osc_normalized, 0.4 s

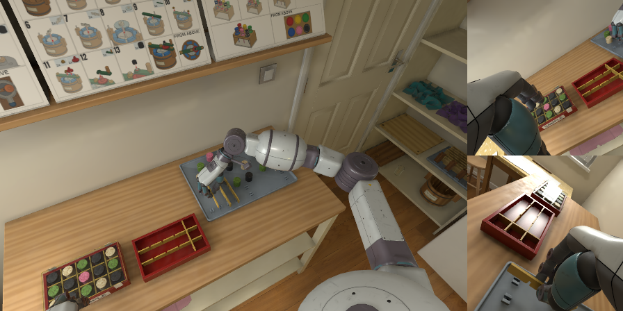R 784 -3 92, 0 1 -100, -1 100 1, 0, tips 22 47 152, 33 67 154, 9 66 154. L 425 449 332, 0 -1 -100, -100 -1 0, 119, tips 21 14 152, 30 -130 154, 6 -130 154. Base. Camera 199 222 1024, 58 -32 -75, -47 -88 1

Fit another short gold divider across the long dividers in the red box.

[-0.260, 0.480, 0.019, 0.033, -0.007, -0.003, 1.00, 0.000, 0.000, 0.000, 0.000, 0.000, 0.000, 0.000, 0.000, 0.000, 0.000, 0.000, 0.000, 0.000, 0.000, 0.000, -1.00, 0.000, 0.000, 0.000, 0.000, 0.000, 0.000, 0.000, 0.000, 0.000, 0.000, 0.000, 0.000]
